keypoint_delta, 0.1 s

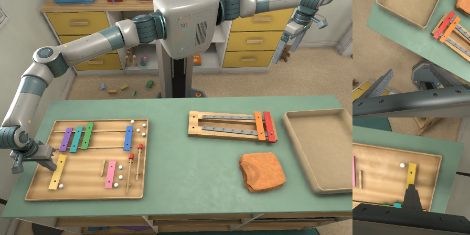R -534 823 319, 0 100 0, -100 0 -1, 0. L 508 631 800, 0 100 0, -79 0 -61, 128. Base. Camera 1658, -1 82 57, 100 1 0

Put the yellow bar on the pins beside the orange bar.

R497515500503499499503500499 L500500500
